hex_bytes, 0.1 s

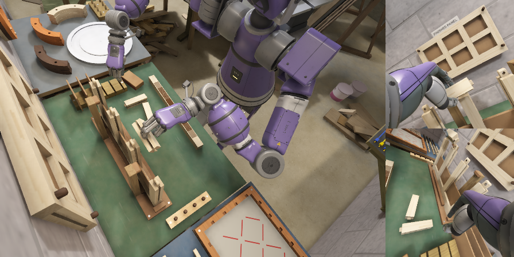R -204 745 676, 0 100 0, -9 0 -100, 10, tips 15 29 124, 15 65 126, 6 43 74, -10 40 66. L -44 611 331, -54 78 -31, 59 61 53, 27, tips 14 -24 124, 24 -65 126, 6 -67 125, -11 -44 55. Base. Camera 927, 13 85 50, 99 -15 0

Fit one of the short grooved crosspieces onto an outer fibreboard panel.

800800800800800800E6580080080080080080080080080080080080077E7938118E68217FADED800800800800800800800800800800800800800800800
